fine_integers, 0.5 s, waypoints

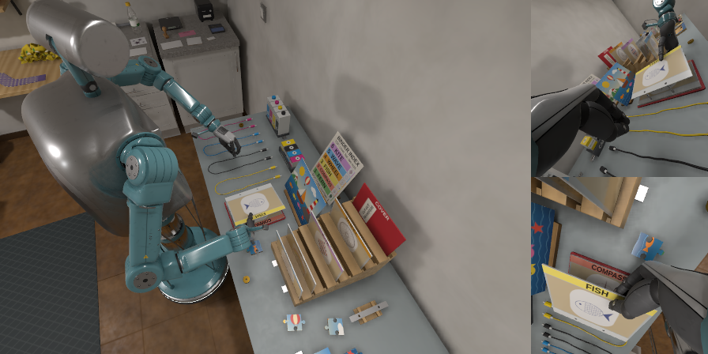R 261 -312 75, 69 67 -28, -16 -23 -96, 0, tips 15 38 124, 21 49 125, 4 50 125. L 402 -34 122, 11 -36 -93, -27 89 -37, 0, tips 14 -39 123, 21 -48 125, 4 -49 125. Base. Camera -35 -711 1020, 41 43 -80, 74 -67 1
26104,-31187,7504,-17603,6934,-5833,0,1531,3760,12361,2139,4885,12513,368,5047,12467,40208,-3409,12163,-4477,29998,-5824,0,1355,-3878,12325,2112,-4769,12470,406,-4897,12504,0,0,0

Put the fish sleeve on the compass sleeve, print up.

26134,-31019,6041,-18013,6956,-5870,1,2005,6757,10862,1851,2971,11511,452,4289,12098,40193,-3386,12175,-4478,29996,-5829,0,1412,-4202,12224,2178,-4918,12483,413,-4897,12553,-3,-5,0
